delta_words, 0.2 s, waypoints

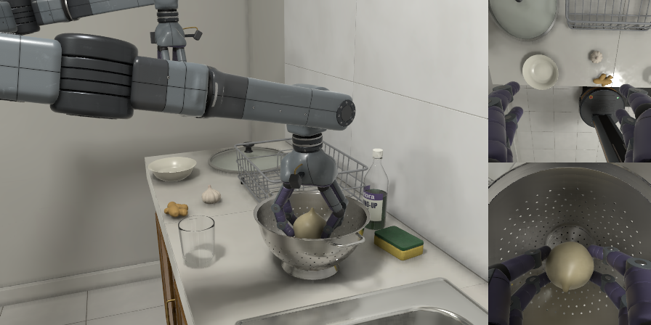R 125 447 890, 4 100 2, -92 3 40, 54, tips 23 -37 175, 22 36 175, -22 37 175, -22 -36 175. L -212 211 1352, 0 100 0, 28 0 -96, 151, tips 22 88 176, 22 -88 176, -22 -88 176, -22 88 176. Camera 535, -1 32 95, 100 3 0

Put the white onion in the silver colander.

R down 22 tipaway 0 close 14t500515497i500480495m500479495r500520495 L right 0 tipaway 0
